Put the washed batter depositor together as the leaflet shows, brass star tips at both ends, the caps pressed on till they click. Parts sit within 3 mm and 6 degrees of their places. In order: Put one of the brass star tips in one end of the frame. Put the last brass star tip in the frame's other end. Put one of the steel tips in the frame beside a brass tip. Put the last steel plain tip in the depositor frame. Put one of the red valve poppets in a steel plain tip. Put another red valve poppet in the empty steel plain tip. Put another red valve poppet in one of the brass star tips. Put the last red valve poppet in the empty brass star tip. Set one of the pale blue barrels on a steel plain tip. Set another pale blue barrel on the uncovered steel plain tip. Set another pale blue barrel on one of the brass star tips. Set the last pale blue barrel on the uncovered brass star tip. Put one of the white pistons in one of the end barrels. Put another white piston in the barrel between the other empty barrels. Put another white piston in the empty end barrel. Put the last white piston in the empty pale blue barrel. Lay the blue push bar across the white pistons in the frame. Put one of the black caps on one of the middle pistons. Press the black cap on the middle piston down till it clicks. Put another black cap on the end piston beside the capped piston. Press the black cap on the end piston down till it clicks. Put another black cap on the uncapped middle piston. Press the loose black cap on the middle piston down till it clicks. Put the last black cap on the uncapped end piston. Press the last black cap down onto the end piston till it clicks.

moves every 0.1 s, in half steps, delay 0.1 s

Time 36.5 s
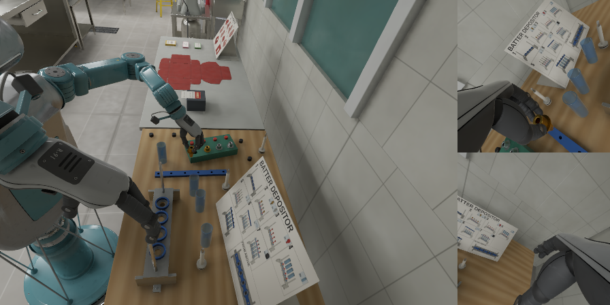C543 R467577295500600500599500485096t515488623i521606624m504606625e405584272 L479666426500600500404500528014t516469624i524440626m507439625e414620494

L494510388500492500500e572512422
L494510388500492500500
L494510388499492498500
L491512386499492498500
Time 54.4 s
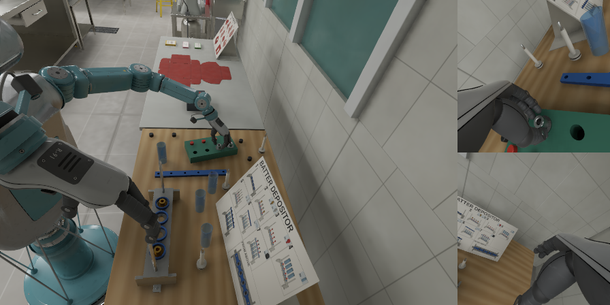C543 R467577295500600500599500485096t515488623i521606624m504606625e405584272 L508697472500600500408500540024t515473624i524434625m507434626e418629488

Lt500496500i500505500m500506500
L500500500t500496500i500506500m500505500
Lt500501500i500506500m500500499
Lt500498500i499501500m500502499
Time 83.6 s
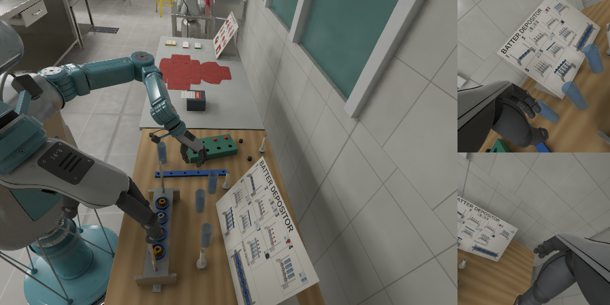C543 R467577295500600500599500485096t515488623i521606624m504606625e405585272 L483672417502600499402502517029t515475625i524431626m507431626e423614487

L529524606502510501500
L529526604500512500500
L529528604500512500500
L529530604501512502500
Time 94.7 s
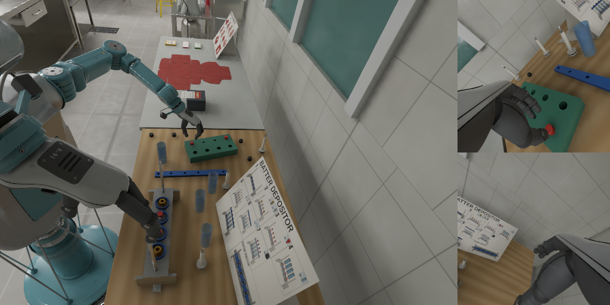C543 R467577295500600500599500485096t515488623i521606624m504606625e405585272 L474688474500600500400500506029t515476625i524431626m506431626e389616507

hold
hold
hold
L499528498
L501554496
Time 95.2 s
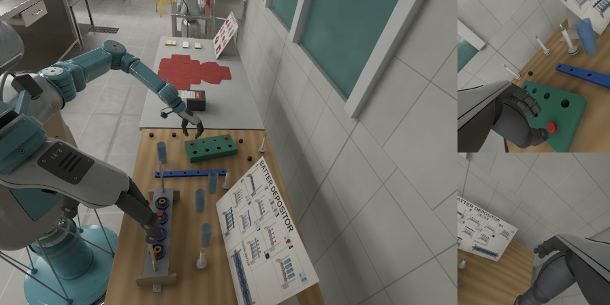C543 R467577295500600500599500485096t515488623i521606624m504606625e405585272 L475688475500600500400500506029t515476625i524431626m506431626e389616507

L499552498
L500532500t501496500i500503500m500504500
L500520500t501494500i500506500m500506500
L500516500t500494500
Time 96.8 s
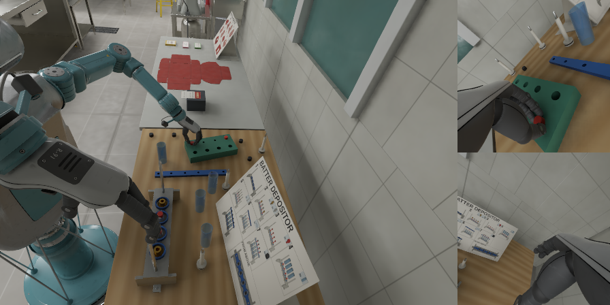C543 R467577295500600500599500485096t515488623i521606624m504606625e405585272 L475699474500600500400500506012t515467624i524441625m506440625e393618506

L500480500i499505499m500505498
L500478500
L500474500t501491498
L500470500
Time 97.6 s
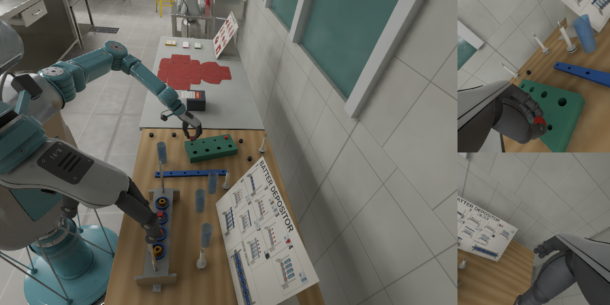C543 R467577295500600500599500485096t515488623i521606624m504606625e405585272 L475691474500600500400500506012t515467624i524441626m507440625e390616506

L503490481
L507480459
L512472430500498500500
L515470411e551494482
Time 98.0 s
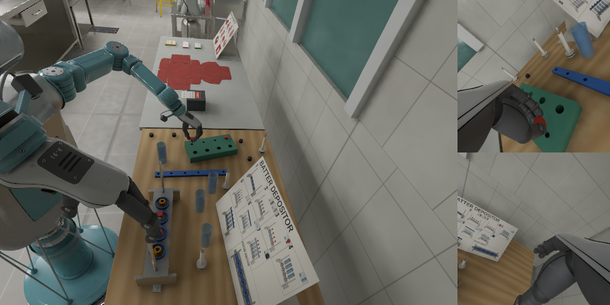C543 R467577295500600500599500485096t515488623i521606624m504606625e405585272 L476688469500600500400500505012t515467624i524441626m507440625e391616506

L516466400500496500500
L518464400502496499500t501490497i499505498
L516466398500496500500t501489497m499506498
L517466396499496498500
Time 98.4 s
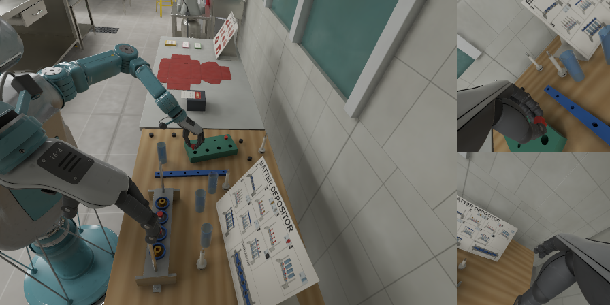C543 R467577295500600500599500485096t515488623i521606624m504606625e405584272 L479681448500600500400500503012t515467624i524441626m507440625e403615501

L515466396499496498500e575488448
L513468395500496500500m500505498e577482439
L508470394500496500500
L504472393499496498500
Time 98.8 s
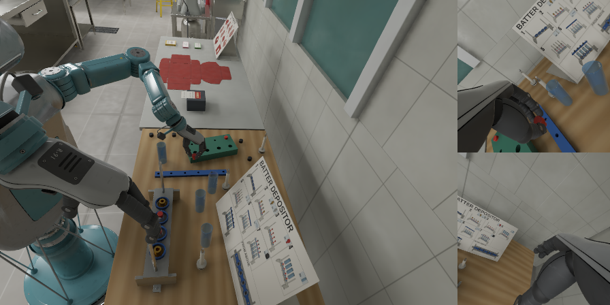C543 R467577295500600500599500485096t515488623i521606624m504606625e406585272 L482675426501600500400501499011t515467624i524441625m506441626e419613491

L497476393499496498500
L496478393499496498500
L491480392500496500500e554488410
L487482392500496500500e549486406
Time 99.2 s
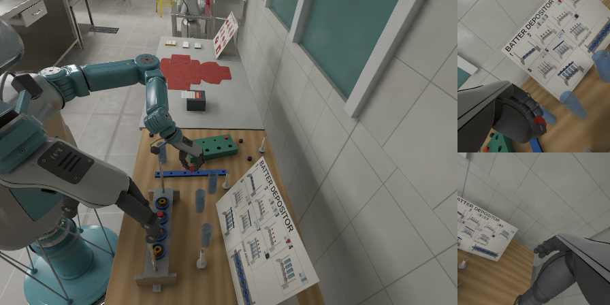C543 R467577295500600500599500485096t515488623i521606624m504606625e405584272 L482669404502600500400502496011t515467624i524441625m506441626e432612475

L483486393499496498500e542490403
L479490394499496498500e534496399
L473492395e526498399
L469494394500498500500e519500397
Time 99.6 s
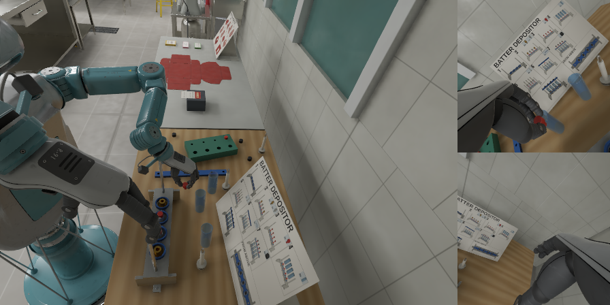C543 R467577295500600500599500485096t515488623i521606624m504606625e405584272 L478667381503600500400503493011t515467624i524441625m506441626e441610455

L465498396499496498500e513504395
L465500396e505506391
L465506396499498498500e497508393
L466514397e490512395
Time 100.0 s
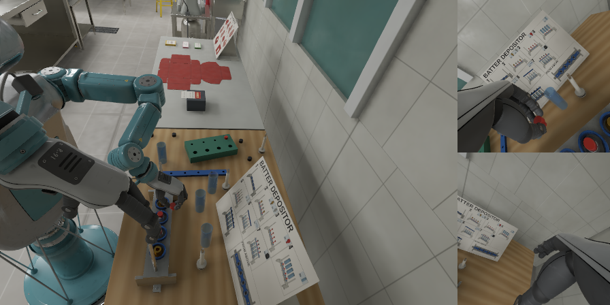C543 R467577295500600500599500485096t515488623i521606624m504606625e405584272 L471666359503600500400503491011t515467624i524441625m506441626e444610433

L467526403500498500500e482524403
L470540413e476550413
L478556436498498499500e476572436
L487566460e480572458
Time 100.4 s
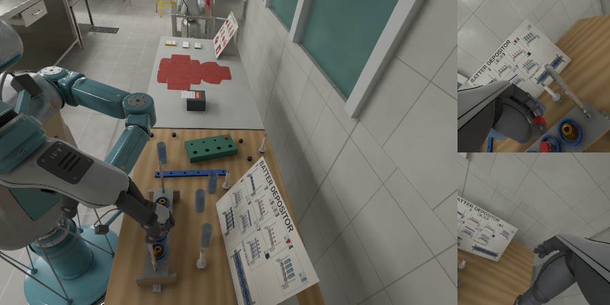C543 R467577295500600500599500485096t515488623i521606624m504606625e405584272 L464673339503600500401503490011t515467624i524441625m506441626e441616412

L495560483e485560481
L496548495e488550495
L498534501e494532500
L500524500500500500500t500492498i499504499m500504499e496518499
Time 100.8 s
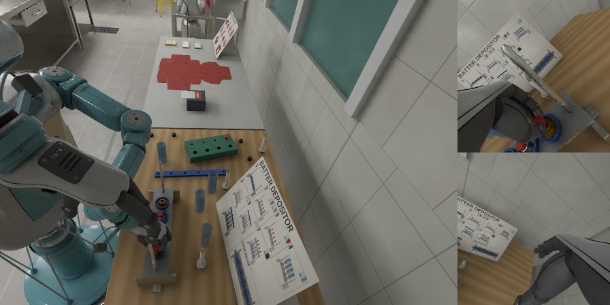C543 R467577295500600500599500485096t515488623i521606624m504606625e405584272 L463684336503600500401503489011t515467624i524441625m506441626e437629406

L502512501t500497499i500501499m500501499
L500502500t500501500i500499500m500499500
Lt500501500i500499500m500499500
Lt500502500i500498500m500498500
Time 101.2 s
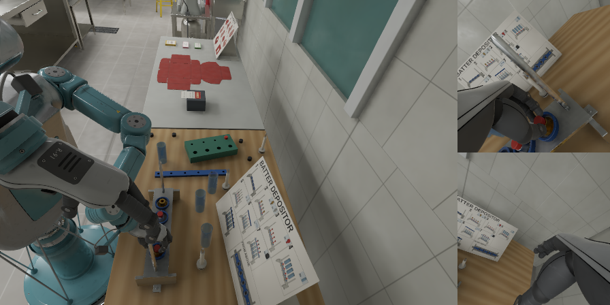C543 R467577295500600500599500485096t515488623i521606624m504606625e405584272 L463686336503600500401503489014t515468625i525440625m506440626e437631406

Lt500502500i500497500m500498500
Lt500506500i500493500m500493500
hold
Lt500504500i499495500
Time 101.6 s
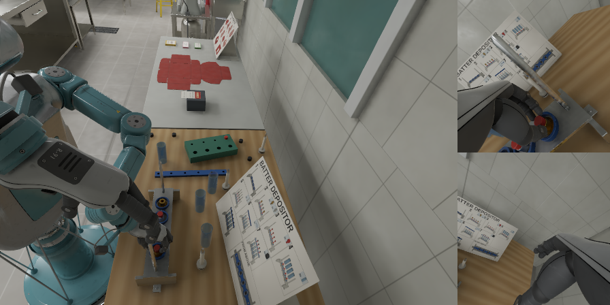C543 R467577295500600500599500485096t515488623i521606624m504606625e405584272 L463686336503600500401503489022t515472625i525436625m506435626e437631406

Lt500501500
hold
Lm500500499
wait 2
L501476504
L503452512500498500500t500501500i500499500m500498500
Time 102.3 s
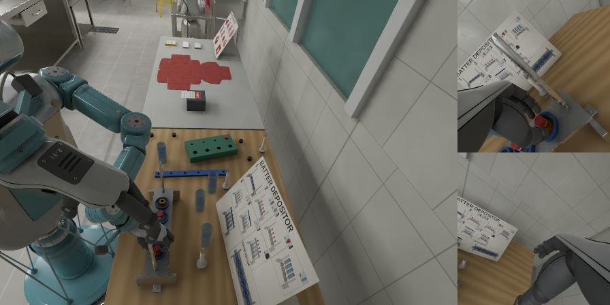C543 R467577295500600500599500485096t515488623i521606624m504606625e405584272 L463686336503600500401503489027t515474625i524432625m506432625e437631406

L511442532
L517450555501498502500
L524460580501496502500e525476574
L529472596501494502500e523480589
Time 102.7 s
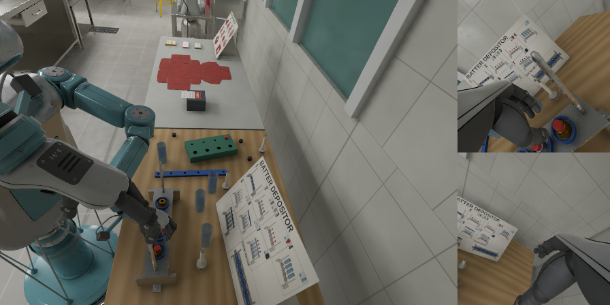C543 R467577294500600500599500485096t515488623i521606624m504606625e405584272 L465676342503600500401503488029t515475625i524431625m506430625e440627413

L533480603e517488599
L531490606501496502500e509494601
L532494607501496502500e501494601
L534496607502496501500e494494599
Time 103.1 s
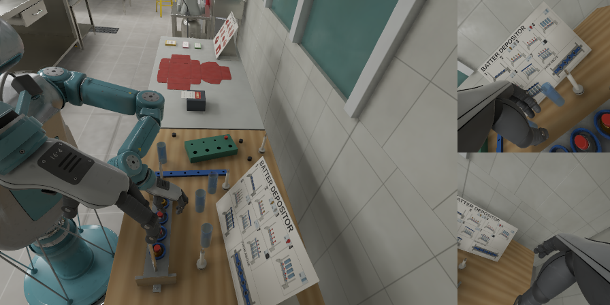C543 R467577295500600500599500485096t515488623i521606624m504606625e405585272 L471672363503600500401503485030t515475625i524431625m506430625e444624433

L534500607501496502500e487494597
L534502607501494502500e480494595
L534504607e473494590
L533504605500496500500e468496588
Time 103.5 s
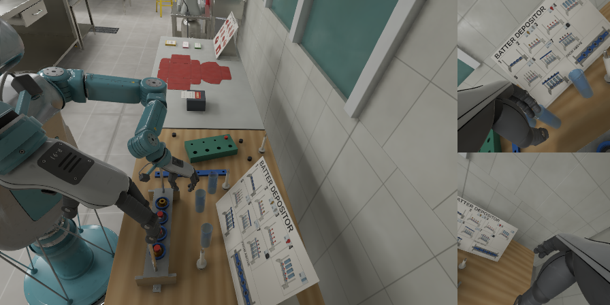C543 R467577295500600500599500485096t515488623i521606624m504606625e405585272 L478671386502600500402502481030t515475625i524431625m506430625e441623454

L533506605500496500500e465496582
L535508604501496502500e462498575
L536510606501496502500e459496569
L536510606500496500500e459492563
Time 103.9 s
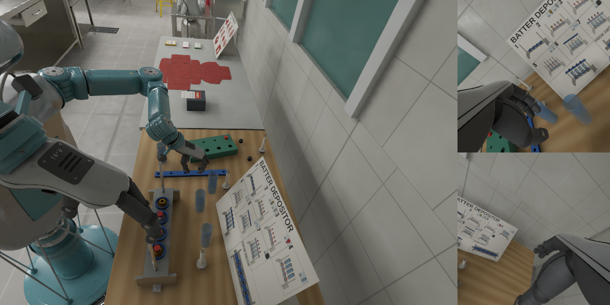C543 R467577295500600500599500485096t515488623i521606624m504606625e405585272 L485672408501600500402501479030t515475625i524431625m506430625e434622472

L536512606500496500500
L537512604500496500500
L539514603500496500500
L539516603
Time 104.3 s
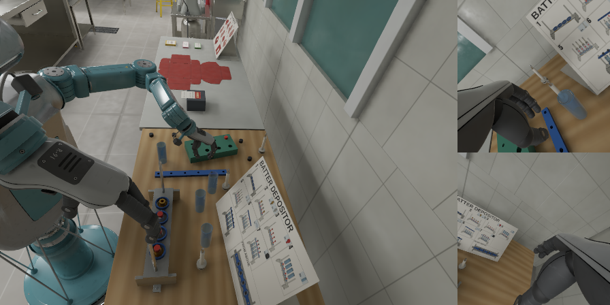C543 R467577295500600500599500485096t515488623i521606624m504606625e405585272 L493675430500600500403500476030t515475625i524431625m506430625e425621484

L539518603500498500500
L539520603500496500500
L540522601e485496514
L540522601500498500500
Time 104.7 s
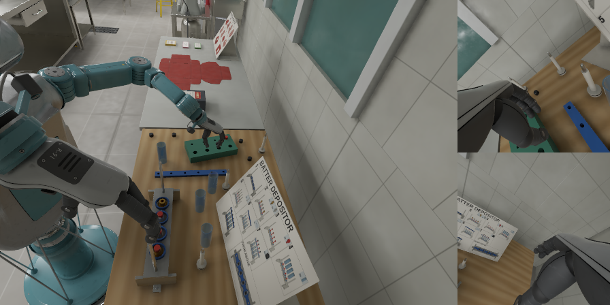C543 R467577295500600500599500485096t515488623i521606624m504606625e405585272 L501679452500600500403500474030t515475625i524431625m506430625e419622490

L540522601
L540524601502498499500
L542524598
L540522593499498498500
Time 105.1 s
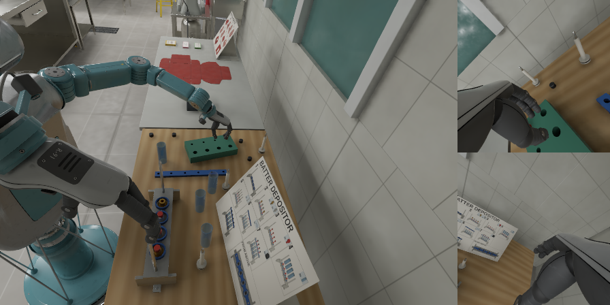C543 R467577295500600500599500485096t515488623i521606624m504606625e405585272 L509684473499600500404499473030t515475625i524431625m506430625e418622491

L531520576499498498500
L521516554
L512508528
hold
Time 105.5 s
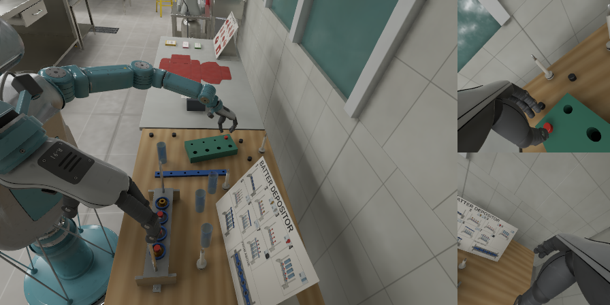C543 R467577295500600500599500485096t515488623i521606624m504606625e405585272 L516688490500600500404500472030t515475625i524431625m506430625e421625487

hold
L500502500
hold
hold
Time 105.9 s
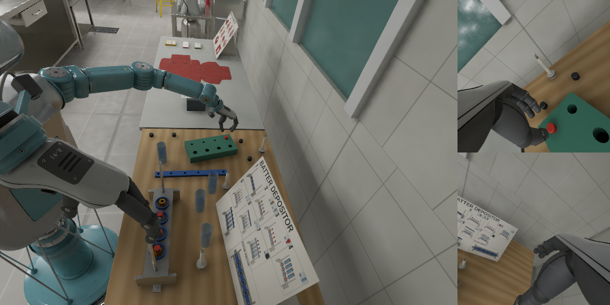C543 R467577295500600500599500485096t515488623i521606624m504606625e405585272 L516688491500600500404500472030t515475625i524431625m506430625e422625486

L501528498
L501554498
L500552500
L501532502t500496500i500503500m500502500
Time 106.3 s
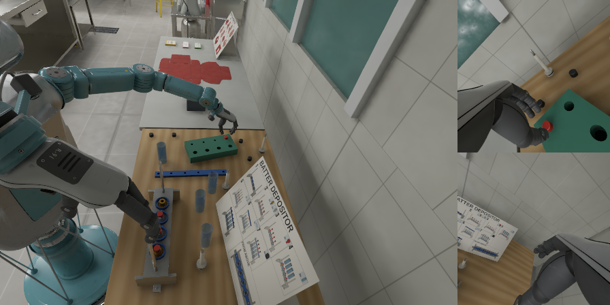C543 R467577295500600500599500485096t515488623i521606624m504606625e405585272 L517694491500600500404500472030t515475625i524431625m506430625e423628485

L500520500t500494500i500505500m500504500
L500514500t500494500i500505500m500504500
L500508500t500495500i500505500m500504500
Lt500495500i500505500m500504500
